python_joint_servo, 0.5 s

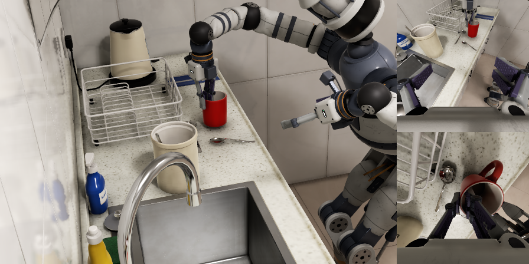R joints 135 34 83 82 106 96 114, 492 -179 873, 0 0 -100, -92 -40 0, 10. L joints 118 97 123 125 -41 -66 151, 334 230 1014, 39 -76 -52, -90 -44 -3, 120. Torso joints 358. Camera 796 1392 1724, -15 -85 -51, -98 21 -7
right.servo_j([2.361, 0.587, 1.444, 1.428, 1.845, 1.682, 1.997])
right.gripper.move(0.010)
left.servo_j([2.053, 1.690, 2.151, 2.187, -0.720, -1.151, 2.630])
left.gripper.move(0.120)
torso.move(0.358)

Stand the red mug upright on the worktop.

right.servo_j([2.346, 0.591, 1.435, 1.437, 1.837, 1.665, 1.999])
right.gripper.move(0.000)
left.servo_j([2.053, 1.689, 2.151, 2.188, -0.721, -1.151, 2.632])
